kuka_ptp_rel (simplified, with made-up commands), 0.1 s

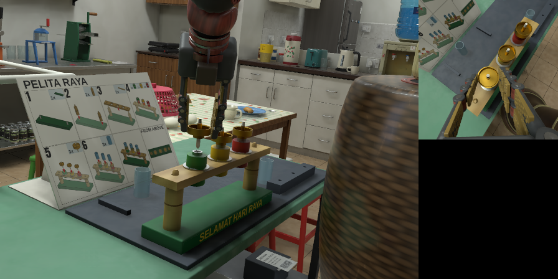R joints -30 -3 62 103 -75 32 -33, 451 76 236, 36 -38 -85, -73 -69 0, 43. Torso joints 422. Camera -76 680 410, 62 -75 -25, -75 -65 9

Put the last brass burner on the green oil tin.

PTP_REL {A1 0.07, A2 0.10, A3 0.29, A4 -0.23, A5 -0.33, A6 -0.06, A7 0.30}
GRIP(34.1)
